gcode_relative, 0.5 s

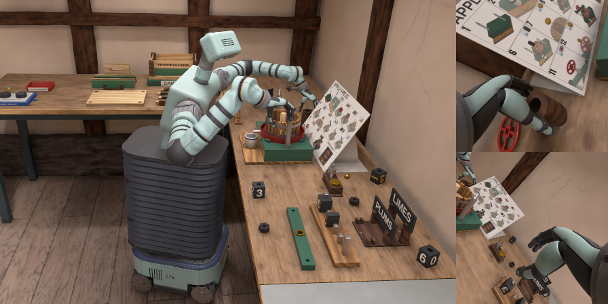R 480 -361 1111, 28 19 -94, 77 54 34, 44, tips 12 11 105, 18 67 105, 4 67 105. L 564 376 862, 0 0 -100, -97 24 0, 77, tips 13 6 105, 18 -84 106, 3 -84 105. Base. Camera 561 -1702 1689, -17 87 -47, 98 21 3

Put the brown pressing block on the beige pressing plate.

T1 G91 G1 X0.0 Y0.0 Z0.0 A0.0 B0.0 C0.0 S43.9
T2 G91 G1 X-0.2 Y-0.2 Z-9.5 A0.0 B0.0 C0.0 S69.2
T2 M100 (thumb) -0.1 -4.1 -0.2
T2 M100 (index) -0.9 3.9 0.0
T2 M100 (middle) 0.0 4.0 0.1
